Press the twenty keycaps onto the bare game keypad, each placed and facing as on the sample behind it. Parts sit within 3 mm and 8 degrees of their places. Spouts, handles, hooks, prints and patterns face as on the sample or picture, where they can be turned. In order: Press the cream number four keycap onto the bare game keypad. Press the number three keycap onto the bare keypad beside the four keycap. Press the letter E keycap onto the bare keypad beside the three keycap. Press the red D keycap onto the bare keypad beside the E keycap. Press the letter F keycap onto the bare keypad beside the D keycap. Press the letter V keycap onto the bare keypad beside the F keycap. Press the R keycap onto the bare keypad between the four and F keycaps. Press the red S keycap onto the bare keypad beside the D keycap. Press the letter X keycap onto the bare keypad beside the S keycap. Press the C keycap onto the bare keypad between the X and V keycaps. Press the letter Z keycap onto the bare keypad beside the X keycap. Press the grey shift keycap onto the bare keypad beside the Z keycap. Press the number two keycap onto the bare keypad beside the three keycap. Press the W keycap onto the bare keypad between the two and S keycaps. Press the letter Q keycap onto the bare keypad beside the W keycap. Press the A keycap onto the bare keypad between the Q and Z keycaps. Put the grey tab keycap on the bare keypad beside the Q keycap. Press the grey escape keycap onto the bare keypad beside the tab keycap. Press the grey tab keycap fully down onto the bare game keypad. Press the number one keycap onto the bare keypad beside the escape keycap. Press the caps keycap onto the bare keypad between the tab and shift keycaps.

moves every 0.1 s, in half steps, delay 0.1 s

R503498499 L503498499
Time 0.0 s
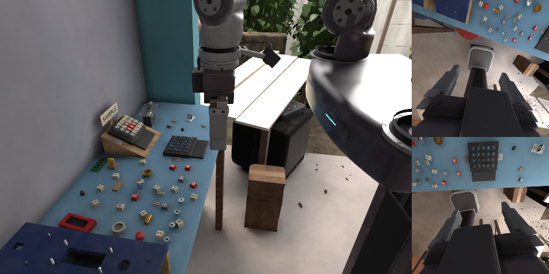C532 R505590456500600500506500600094e532469443 L505571366500600500505500600094e540456347

B500500503
B499498511
B498496521
B497495532
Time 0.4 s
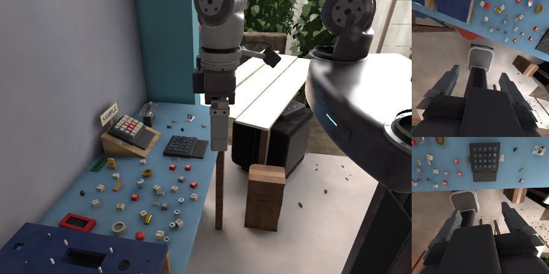C532 R504590455500600500504500600094e531469443 L505571365500600500503500600094e541456347

R503498499 B496493543
B495491552
B494490560
B494489566
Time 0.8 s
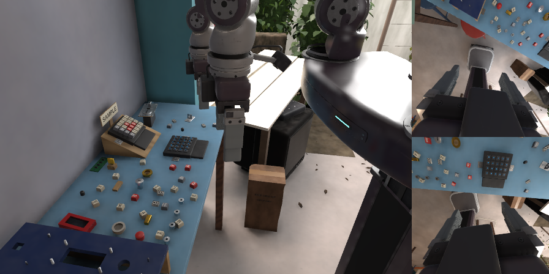C532 R496590445500600500490500600094e525469438 L509570356500600500489500599094e546456343

B493488572
B493488575
B493487579
B493486580
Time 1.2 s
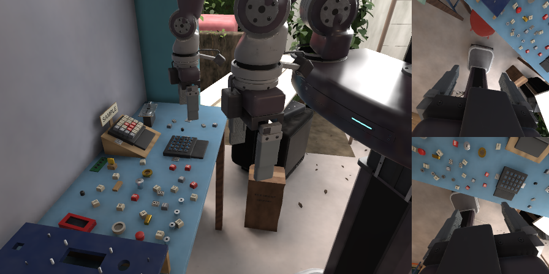C532 R486590427500600500469500595094e516469427 L518570344500600500468500595094e557456339

B493487579
B493487578
B493488574
B493489568
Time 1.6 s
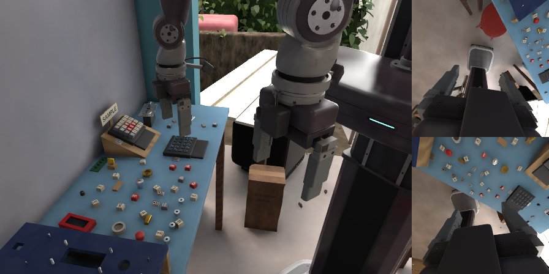C532 R479590406500600500447500585094e509469413 L530570333500600500447500585094e569456337

B494490561
B495491554
B496492546
B497494536
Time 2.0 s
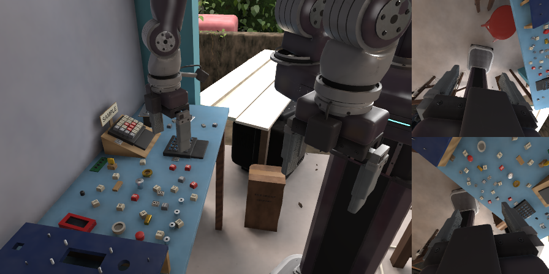C532 R478590390500600500433500574094e506469401 L541570327500600500432500574094e579456338

B498496525
B498498515
hold
hold
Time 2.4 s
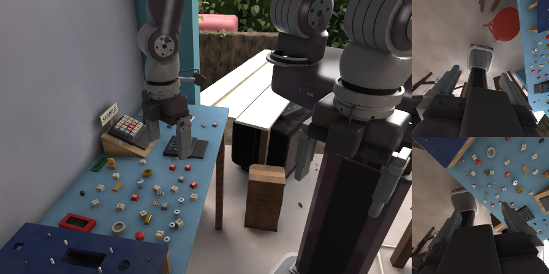C532 R478590383500600500428500570094e505469395 L545571325500600500428500569094e583456339

hold
hold
R497498501500492500460 L504486501
R491498501500482500460 L506468502
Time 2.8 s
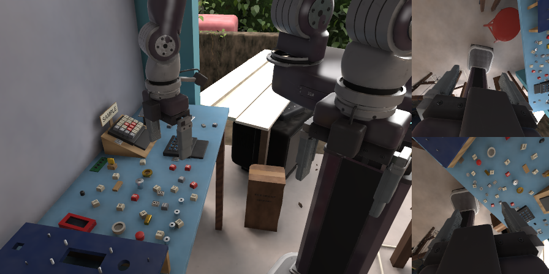C532 R478590384500600500428500569091e505469395 L546570325500600500428500569094e583456339

R478498503500456500460 L511434504
R463498504500428500474 L515406505
R449498506500404500500 L517408506
R440498507498392499500 L515430505
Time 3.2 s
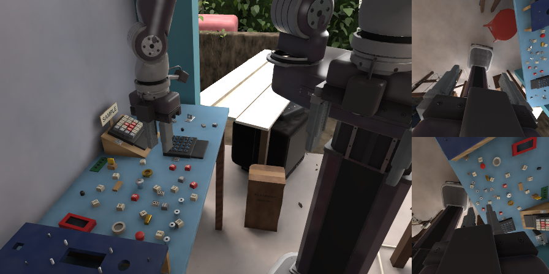C532 R471590384500600500406500535028e503470396 L547555325500600500428500569094e593450342

R439498507497390501500 L509462503
R440500507499394502500
R454508505499416502500
R470516502499442502500 L504500499
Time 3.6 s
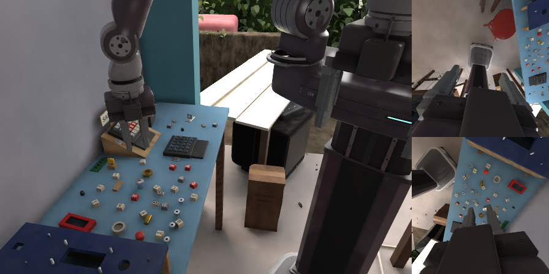C532 R458590386501600500409501459028e496475398 L549548326500600500428500569094e600447345

R487522502499468502500
R499520502499488502500
R504510501
hold
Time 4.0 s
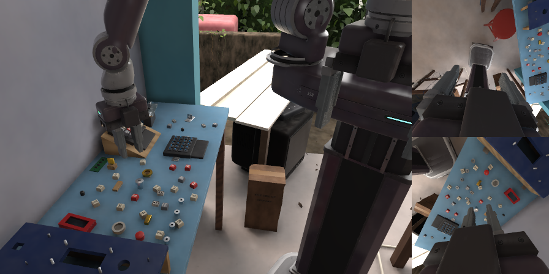C532 R455595387501600500419500441028e493480398 L549548326500600500428500569094e600447345

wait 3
L504498501
R504496499 L506496500
hold
hold
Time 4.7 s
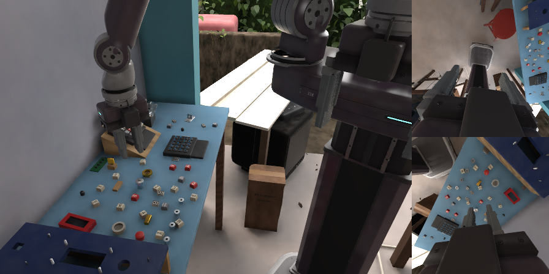C532 R455595386500600500419500441028e493480398 L549548326500600500428500569094e600447345

L504500501
hold
R502500501 L504502501
R502510501e499512497 L504510499e500512500
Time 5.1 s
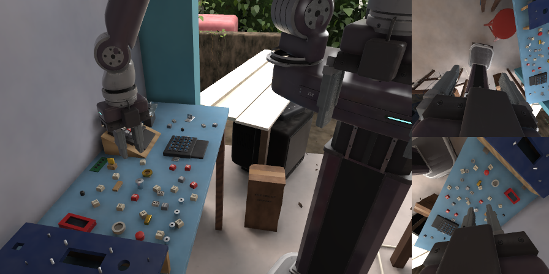C532 R455595386500600500419500441028e493480398 L549548326500600500428500569094e600447345

R504522499e501524498 L503524499e500526500
R504534499e501536498 L503536499e500538500
R503544499e499544497 L502544501e496542499
R502550501e495550496 L504550501e492544497
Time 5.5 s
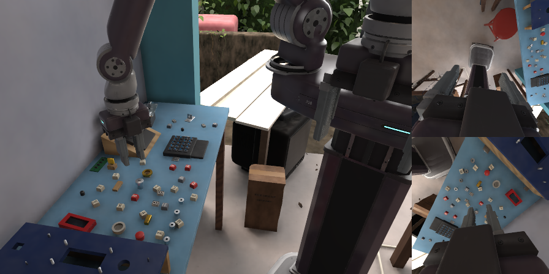C532 R455601386500600500419500441028e492484398 L549555326500600500428500569094e600452345

R502544501e498546499 L504546501e494542498
R504540501e501542498 L504540501e498540499
R504534501e501538498 L504536499e502538501
R504534501e501538498 L504536499e500540500
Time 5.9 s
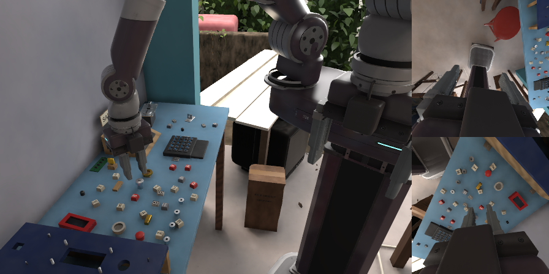C532 R455612386500600500419500441028e492495398 L549565326500600500428500569094e599461344

R503534499e501538498 L503536499e500540500
R503536499e501540498 L502536501e500540500
R502538501e501540498 L502538501e500540500
R502540501e500542500 L504540501e498540499
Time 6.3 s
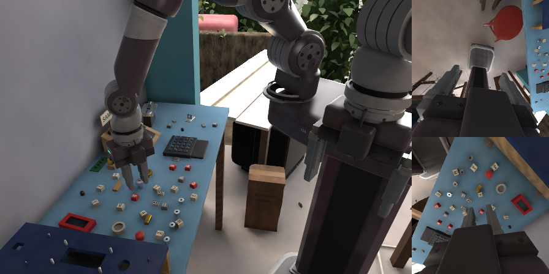C532 R455620386500600500419500441028e492503398 L549573326500600500428500569094e599470344

R502538501e501540498 L504538501e500540500
R502536501e501540498 L504538499e500540500
R504534501e501538498 L503536499e500540500
R504534499e503536499 L502534501e502538501
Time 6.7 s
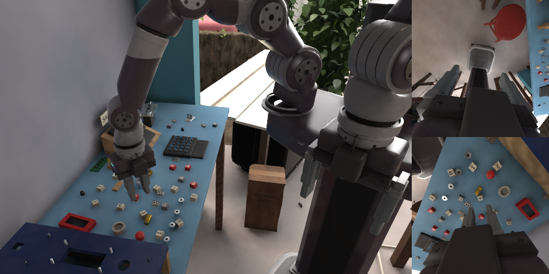C532 R455629386500600500419500441028e492512398 L550582326500600500428500569094e599478344

R503526499e504532499 L504528501e506536502
R502516501e504522499 L504516499e506526502
L503504499
hold
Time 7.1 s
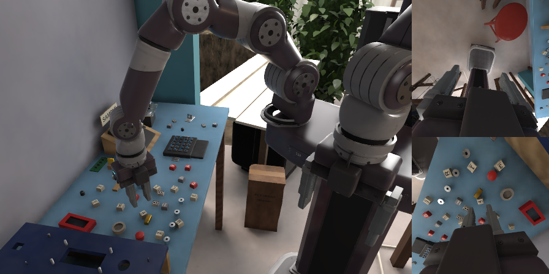C532 R455634386500600500419500441028e493518398 L550587326500600500428500569094e600486345

hold
hold
hold
R500506500502494501500
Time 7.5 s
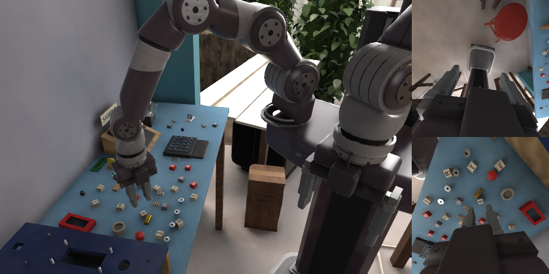C532 R455634386500600500419500441028e493518398 L549587326500600500428500569094e600486345

R500516500502490501500
R500534500499492502500
R502548501
R502542501
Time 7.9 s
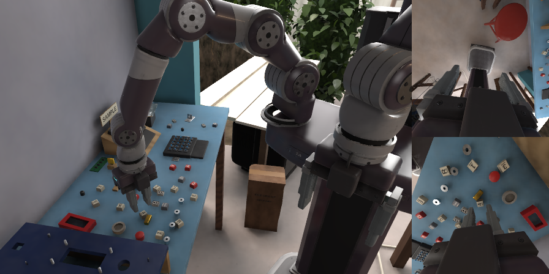C532 R455639386500600500422500437028e491521397 L549587326500600500428500569094e600486345

R502528501502500501500
R503514499
R503506499500500500485
hold
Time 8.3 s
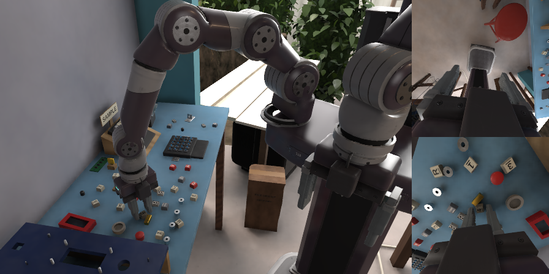C532 R455645386500600501422500437028e488527396 L549587326500600500428500569094e600486345

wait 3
R502500501500500500495
hold
hold
R504480506500508500500
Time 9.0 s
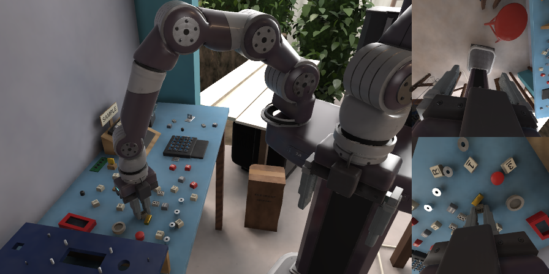C532 R455645386500600500423500437016e488527396 L550587326500600500428500569094e600486345

R505460516500520500500
R508444539499548502500 L504498501
R513442560500576500500
R517462575501596498500
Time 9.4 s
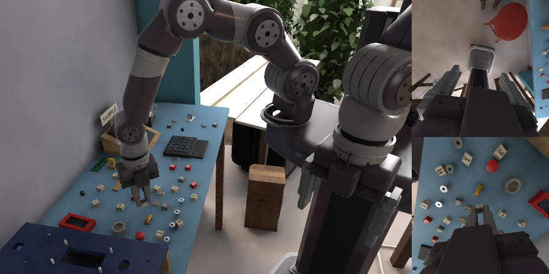C532 R456637392499600500409499459016e491521400 L549587326500600500428500569094e600486345

R515484585503610499500
R516498590502616501500
R516500590502614501500
R517498592502616501500
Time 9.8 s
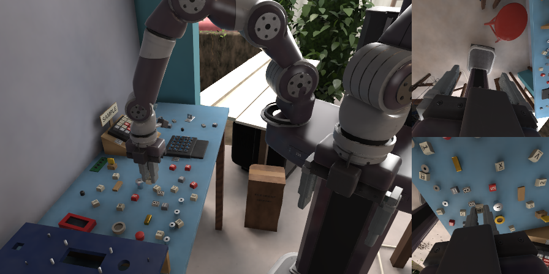C532 R459634410499600500407500537016e493515411 L549587326500600500428500569094e600486345

R518496591503616499500
R518498591501614498500
R516498590502614501500
R516498588502614501500
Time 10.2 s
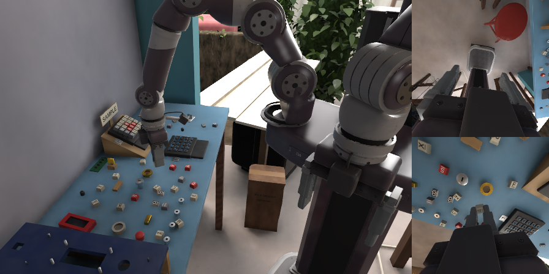C532 R462634430500600500468500595016e494514424 L549587326500600500428500569094e600486345

R516498590502614501500
R516498590502614501500
R516498590502614501500
R514498589500614500500
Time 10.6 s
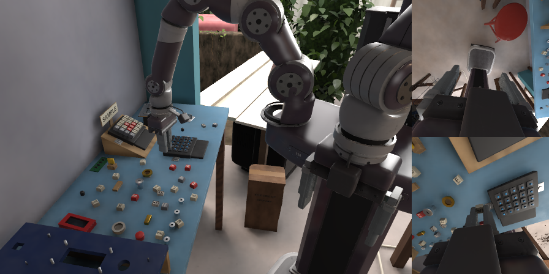C532 R466634449499600500551500586016e497514436 L550587326500600500428500569094e600486345

R514498589501614498500
R516498588503614499500
R516498584502606501500
R511502567502586501500
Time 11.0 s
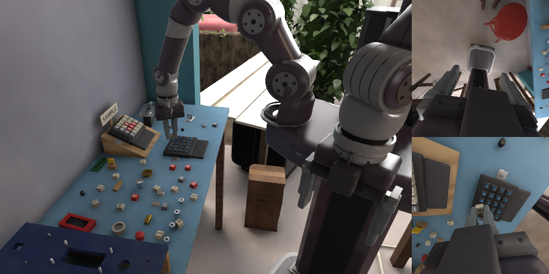C532 R469634468500600500598500519016e500516448 L550587326500600500428500569094e600486345

R509506548502562501500
R505508527502534501500
R503508510500512500500
R500504500
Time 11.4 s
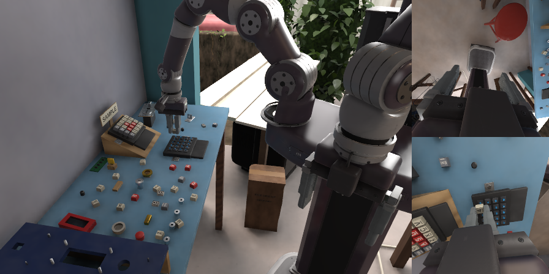C532 R471635477500600500598500480016e501519454 L550587326500600500428500569094e600486345

R501500498
hold
hold
R503508499500500500490
R504518499
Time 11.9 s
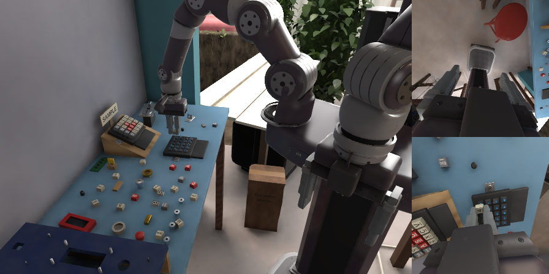C532 R471636477500600500598500480016e501519454 L550587326500600500428500569094e600486345

R503520499
R503516499
R503516499
R503518499
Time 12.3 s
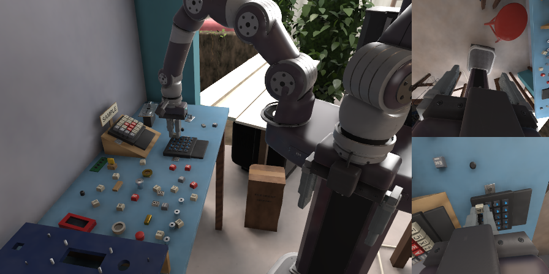C532 R471640477500600500598500480016e500522455 L550587326500600500428500569094e600486345

R501516498
hold
R501516498
hold
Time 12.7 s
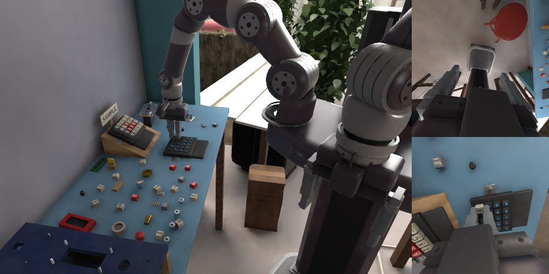C532 R471640477499600501598501480016e499523456 L550587326500600500428500569094e600486345

R501516498500500500512
R501508498
R508502496
R508500496
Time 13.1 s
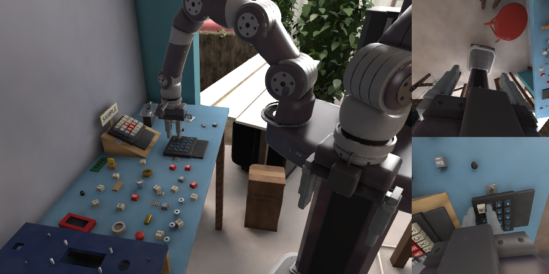C532 R470640477499600501598501480028e499523455 L549587326500600500428500569094e600486345

R508498496
hold
R503492497
R501478492
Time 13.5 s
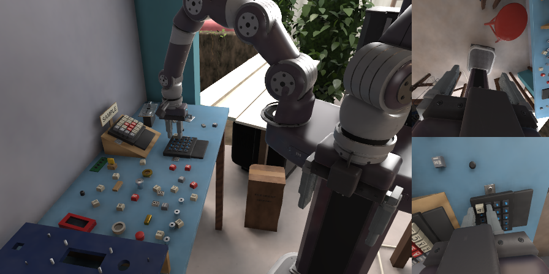C532 R471640477499600501598501480028e500523455 L550587326500600500428500569094e600486345

R498466476498502499497
R494468443498504499500
R490478412500506500500
R487488390500508500500
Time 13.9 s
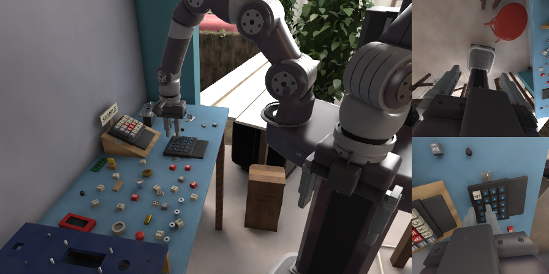C532 R470635468500600500598500478025e500518451 L550587326500600500428500569094e600486345

R487496377500510500500
R487498371498510499500
R486498368498510499500
R485500370498510499500
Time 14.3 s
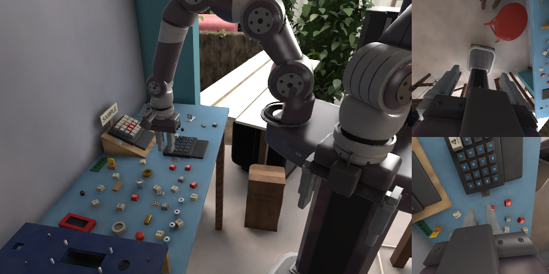C532 R466634442500600501596500471025e497514435 L550587326500600500428500569094e600486345

R487500371498510499500
R487498371498508499500
R485498370497508501500
R485498370497510501500
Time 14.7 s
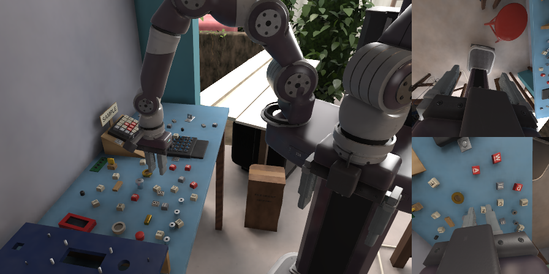C532 R462634414500600501594500465025e494514417 L549587326500600500428500569094e600486345

R487500371497510501500
R485498370497510501500
R486498368498510499500
R485498370498510499500
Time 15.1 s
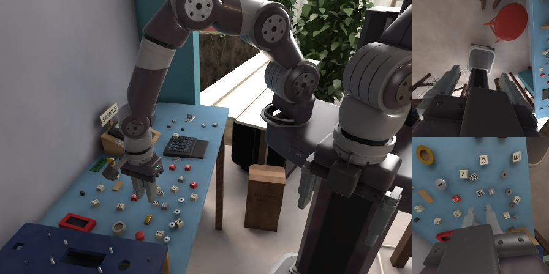C532 R458634386500600501591500458025e494517399 L549587326500600500428500569094e600486345

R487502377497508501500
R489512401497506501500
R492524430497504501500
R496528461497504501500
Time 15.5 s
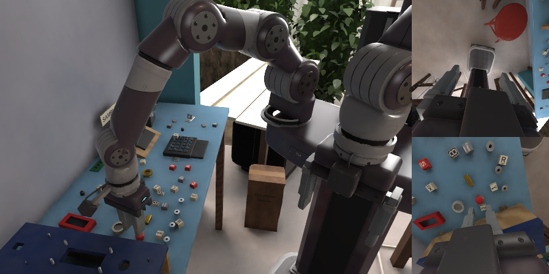C532 R455636363500600501588500453025e495524385 L550587326500600500428500569094e600486345

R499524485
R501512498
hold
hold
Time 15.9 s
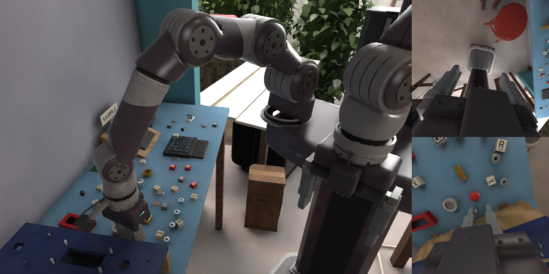C532 R455640360500600500588500452025e493529382 L549587326500600500428500569094e600486345

hold
R502480501500500500503
R502456501
R503432503
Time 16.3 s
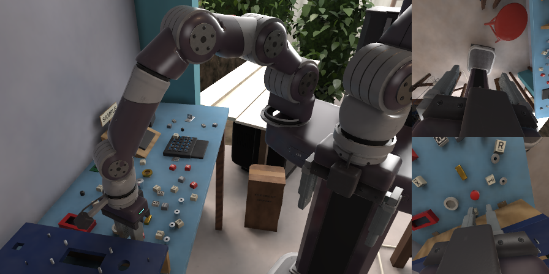C532 R454637360500600500588500452028e494528382 L549587326500600500428500569094e600486345

R506416506
R508420509
R508434509
R506464506
